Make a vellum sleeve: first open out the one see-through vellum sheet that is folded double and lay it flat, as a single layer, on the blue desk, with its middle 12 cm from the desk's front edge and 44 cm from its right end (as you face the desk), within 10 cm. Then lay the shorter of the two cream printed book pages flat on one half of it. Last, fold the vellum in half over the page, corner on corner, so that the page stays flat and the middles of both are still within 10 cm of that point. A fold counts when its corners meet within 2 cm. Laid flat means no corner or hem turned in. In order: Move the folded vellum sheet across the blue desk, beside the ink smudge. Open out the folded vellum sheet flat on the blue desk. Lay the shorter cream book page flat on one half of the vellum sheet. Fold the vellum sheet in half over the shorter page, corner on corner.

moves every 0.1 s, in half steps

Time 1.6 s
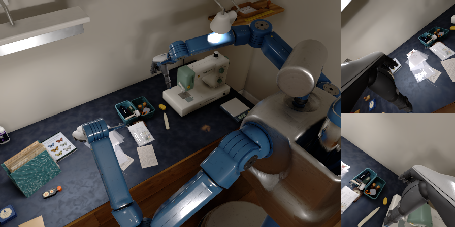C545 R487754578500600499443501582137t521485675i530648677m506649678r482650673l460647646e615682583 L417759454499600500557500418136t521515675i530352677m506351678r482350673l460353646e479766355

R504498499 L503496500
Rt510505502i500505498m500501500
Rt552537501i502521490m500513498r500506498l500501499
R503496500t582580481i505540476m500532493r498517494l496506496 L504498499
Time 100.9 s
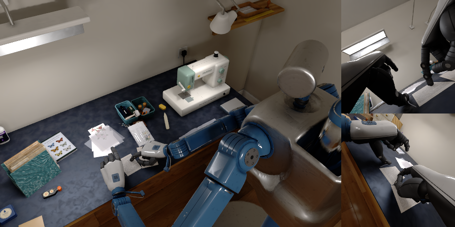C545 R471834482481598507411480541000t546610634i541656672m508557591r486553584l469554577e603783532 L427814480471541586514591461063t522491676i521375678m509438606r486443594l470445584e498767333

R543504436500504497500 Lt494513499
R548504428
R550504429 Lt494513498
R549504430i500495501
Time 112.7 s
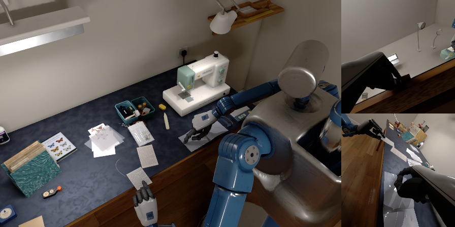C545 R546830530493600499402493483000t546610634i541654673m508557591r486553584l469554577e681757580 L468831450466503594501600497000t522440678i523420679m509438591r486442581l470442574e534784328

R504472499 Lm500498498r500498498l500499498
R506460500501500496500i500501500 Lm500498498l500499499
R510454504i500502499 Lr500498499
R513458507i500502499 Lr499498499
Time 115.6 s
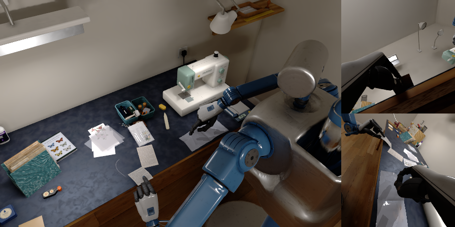C545 R554818537495600500402496483000t546610634i541656672m508557591r486553584l469554577e689747584 L469823451465503594501600497000t522440678i523420679m509436589r485439579l469440572e491760334

R573482566e582444501 L541422536
R576480566e582438498 L553422549
R576482566 L563428559
R574482567 L570434563
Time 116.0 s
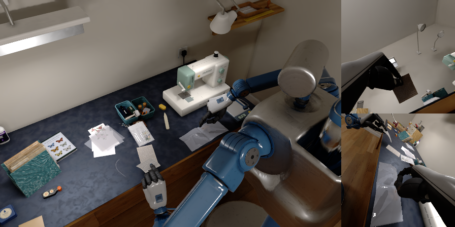C545 R570814552495600500402495483000t546610634i541656672m508557591r486553584l469554577e706736583 L480807462465504594501600496000t522440678i523420679m509436589r485439579l469440572e487753332

R574482567 L574446570
R574482567 L577458576e517540514
R574482567497500500500 L578476580e525560523
R574482567 L578488583e535574527
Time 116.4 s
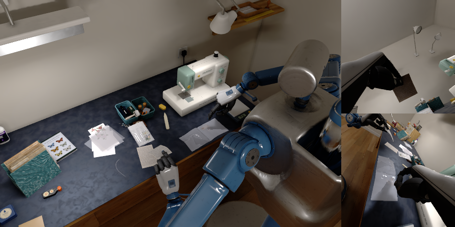C545 R583811564494600500402494483000t546610634i541656672m508557591r486553584l469554577e722726578 L493800475465503594501600497000t522440678i523420679m509436589r485439579l469440572e491759334

R574482567 L580496584e542582532
R574484565 L580496584500502500500e545582537
R570482563 L580498584e546580544
R566482562 L578498586
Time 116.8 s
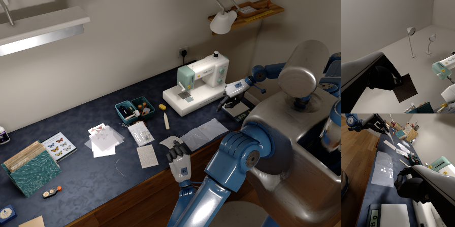C545 R599807579494600499402494483000t546610634i541656672m508557591r486553584l469554577e734718572 L511799495464503593501600497000t522440678i523420679m509436589r485439579l469440572e500776340

R556484552 L578500586
R543490539 L578500586
R524494519 L577500584e550570563
L577498584e549566567
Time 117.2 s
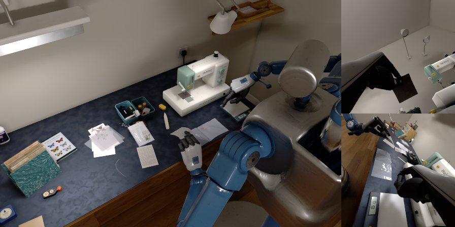C545 R607806586494600499402494483000t546610634i541656672m508557591r486553584l469554577e740715568 L526799512464503593501600497000t522440678i523420679m509436589r485439579l469440572e512792352

L578500583e551562570
L580500584e557560573
L580502582e557554576
L578504580
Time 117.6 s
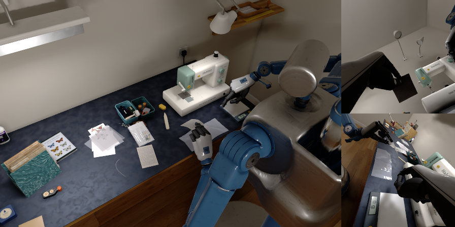C545 R606806586494600499402494483000t546610634i541656672m508557591r486553584l469554577e740715568 L541799528464503593501600497000t522440678i523420679m509436589r485439579l469440572e524804366

L577508573
L574510567
L574516562
L574518559e549528567
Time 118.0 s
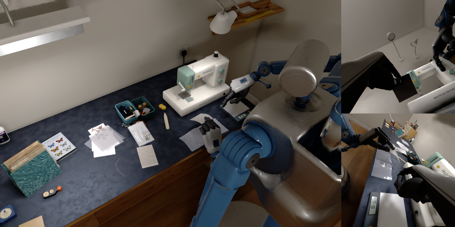C545 R606806586494600499402494483000t546610634i541656672m508557591r486553584l469554577e740715568 L556802542464503593501600497000t522440678i523420679m509436589r485439579l469440572e536812379

L577520556e549524567
L574520553
L565524540494502497500
L551526523490502496500e527508527
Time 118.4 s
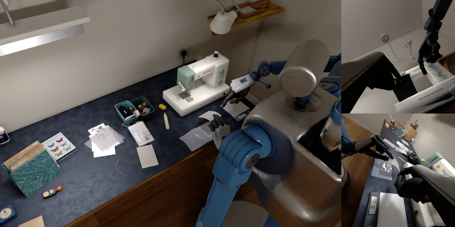C545 R606806586494600499402494483000t546610634i541656672m508557591r486553584l469554577e740715568 L570807552465505593502600496000t522440678i523420679m509436589r485439579l469440572e547816391

L535528502485502496500e514502500
L524530488480502494500
L517530480479502493500
L514530478480502491500
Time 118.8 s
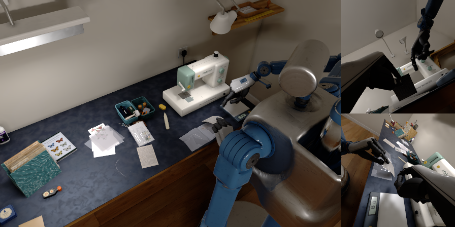C545 R606806586494600499402494483000t546610634i541656672m508557591r486553584l469554577e740715568 L575814550466518592506598483000t522440678i523420679m509436589r485439579l469440572e551816388

L513530476485500493500
L513532476486500494500
L513528479487500496500
L512526480487500496500
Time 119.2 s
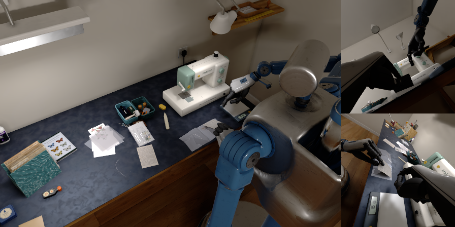C545 R606806586494600499402494483000t546610634i541656672m508557591r486553584l469554577e740715568 L578821546467529590510596473000t522440678i523420679m509436589r485439579l469440572e556815381

L509516486
hold
L500498497
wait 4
R499496496 L497500497
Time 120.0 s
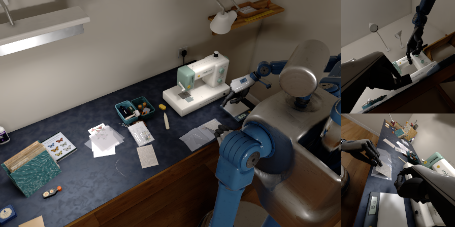C545 R606806586494600499402494483000t546610634i541656672m508557591r486553584l469554577e740715568 L579822545467531589511595471000t522440678i523420679m509436589r485439579l469440572e557815379

R496496496
hold
hold
hold
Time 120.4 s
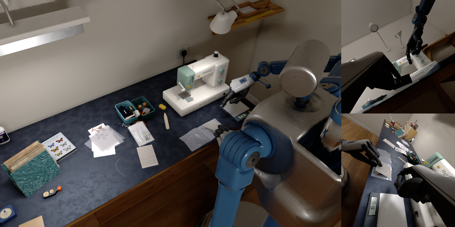C545 R606806586494600499402494483000t546610634i541656672m508557591r486553584l469554577e740715569 L578823545467531589511595471000t522440678i523420679m509436589r485439579l469440572e557815379

R487516484
R474534470
R457556456 L500498497
R450562448501500501500
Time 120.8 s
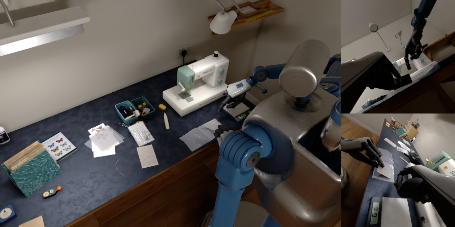C545 R600814580495600498402495483000t546610634i541656672m508557591r486553584l469554577e736718571 L578823545467531589511595471000t522440678i523420679m509436589r485439579l469440572e557815379

R448564447e454538525
R457556453
R471546467
R485538479
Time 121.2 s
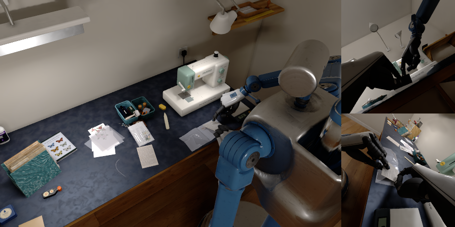C545 R592825572494600499402494483000t546610634i541656672m508557591r486553584l469554577e727726575 L578823545467531589511595471000t522440678i523420679m509436589r485439579l469440572e557815379

R494534491
R497532494
R500520497
hold
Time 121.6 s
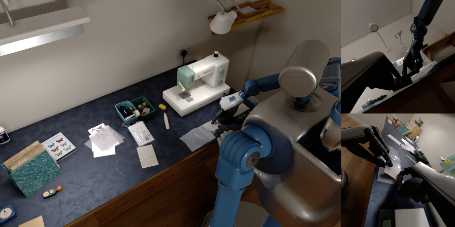C545 R592830572494600499402494483000t546610634i541656672m508557591r486553584l469554577e725729576 L578823545467531589511595471000t522440678i523420679m509436589r485439579l469440572e557815379

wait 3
R499500499
hold
R500502497
Ri500500501
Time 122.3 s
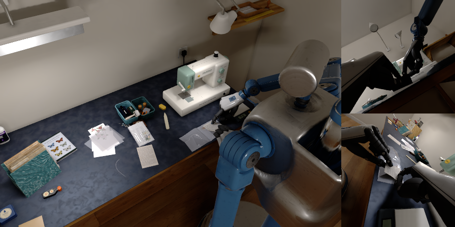C545 R592831572493600499402493483000t546610634i541656672m508557591r486553584l469554577e726729575 L578823545467531589511595471000t522440678i523420679m509436589r485439579l469440572e557815379

hold
hold
hold
Ri500498500 L500494497t501487496i502513496
L500492497t500495497i501507497m500502504r500501502l501502503
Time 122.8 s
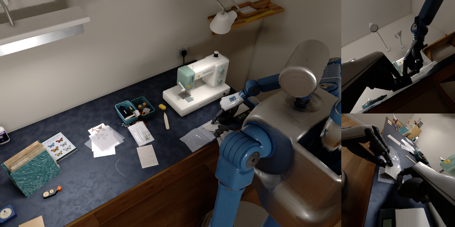C545 R592831572493600499402493483000t546610634i541657672m508557591r486553584l469554577e726729575 L578822545467531589511595471000t522440678i523420679m509436589r485439579l469440572e557815379

L500490497t500508499i500497499m500505508r500502505l501502504
Ri499498501 L500490497t500515499i499492499m499501510r500503512l501503511
L500490497t500516500i499490500m500500507r500502511l501502509
L499492499t500510500i499493500m500500504
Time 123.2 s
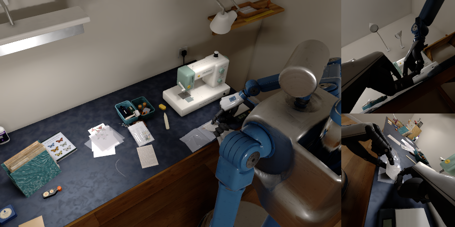C545 R592831572493600499402493483000t546610634i542657672m508557591r486553584l469554577e726729575 L578821544467531589511595471005t522453677i522414678m509438599r486442590l469444582e558815379

Ri498497501 L499494499t500503500m500500503r500500503l501500502
Lm499500503
Lm499500503l500500501
Lm500500503
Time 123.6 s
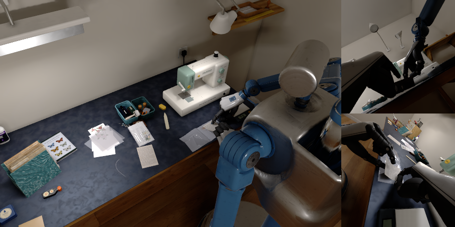C545 R592831572493600499402493483000t546610634i540656672m508557591r486553584l469554577e726729575 L578820545467531589511595471009t522456677i522411678m509439604r486442593l469444584e558815379

Li500501500
L503496486t499504500i499496500e493498496
L510492468t499508500i499493500
Ri500497501 L518490449t500511500i499490500
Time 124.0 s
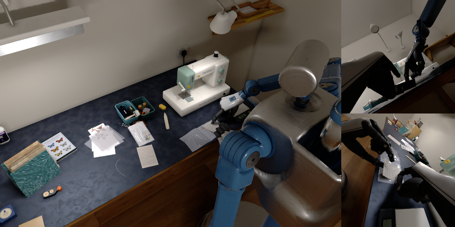C545 R592831572493600499402493483000t546610634i540656672m508557591r486553584l469554577e726729575 L580820541467531589511595471017t521461677i521406678m509438605r486442593l469444585e557814377

L521490441t501511500i500489500
L515488438t501511500i500488500
L506488438503500500500t500511500i500488500
Ri500498501 L487486438507498502500t500511500i500489500e469484460
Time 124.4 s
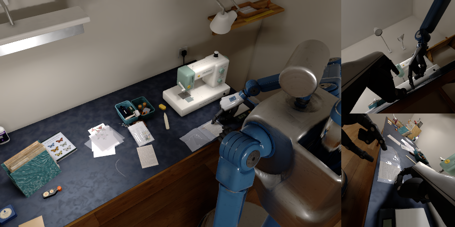C545 R592831572493600499402493483000t546610634i540656672m508557591r486553584l469554577e726729575 L582818529467531589510595471039t521475677i521391678m509438605r486442593l469444585e557811366

L460484441513496504500t500511500i500489500e449484468
L437482444515494507500t500511500i500489500e437482472
L427482445518494507500t500511500i500489500
Ri500498501 L429484447517496506500t500511500i500490500
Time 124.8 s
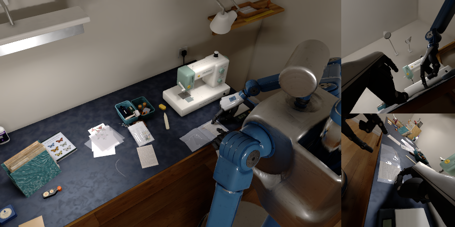C545 R592831572493600499402493483000t546610634i541656673m508557591r486553584l469554577e726729575 L570814517464520591507598482060t522489677i521377678m509438605r486442593l469444585e546807360

L431486450514496506500i500494500
L438490457510496504500
L447494463
L462498473
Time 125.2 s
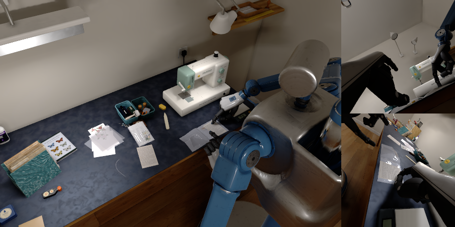C545 R592831572493600499402493483000t546610634i541656673m508557591r486553584l469554577e726729575 L560812510462514591506599487067t522494677i521373678m509438605r486442593l469444585e536802354

L480498486e483494494
hold
Ri500499500
hold
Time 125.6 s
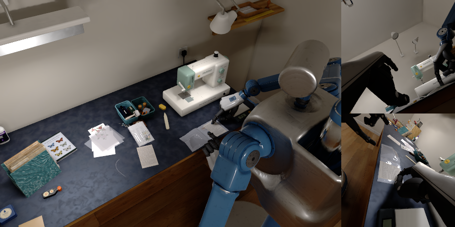C545 R592831572493600499402493483000t546610634i541656672m508557591r486553584l469554577e726729575 L557812509462514591506599487067t522494677i521373678m509438605r486442593l469444585e533801353

hold
R507502487
R514502478
R519502471
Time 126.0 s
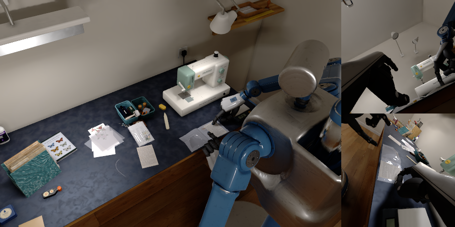C545 R593831570493600499402493483000t546610634i540657672m508557591r486553584l469554577e727729574 L557812508462514591506599487067t522494677i521373678m509438605r486442593l469444585e534801353

R519502471i501497501
R512502480
R504502490
hold
Ri501497501
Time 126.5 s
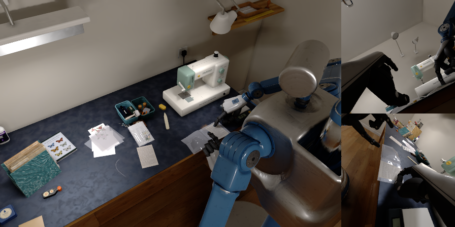C545 R595831567492600499402492483000t546610634i541656672m508557591r486553584l469554577e729728573 L557812508462514591506599487067t522494677i521373678m509438605r486442593l469444585e534801353

R501502496
L499506499
L499516499
R501504496i500497502 L494518506501498501500
